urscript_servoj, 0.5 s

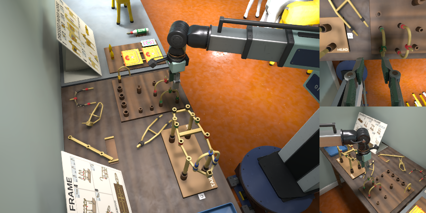R joints 29 87 94 94 0 -87 -30, 616 -315 183, 0 0 -100, 0 -100 0, 34. Torso joints 694. Base. Camera 884 317 884, -20 -59 -79, -96 29 3
servoj([0.5100, 1.5223, 0.094, 0.094, 0.0047, -1.5219, -0.5152])
rq_move(164)
set_torso([0.694])
set_base([0.000, 0.000, 0.0000])

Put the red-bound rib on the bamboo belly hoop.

servoj([0.6299, 1.4738, 0.122, 0.122, -0.0022, -1.4726, -0.6298])
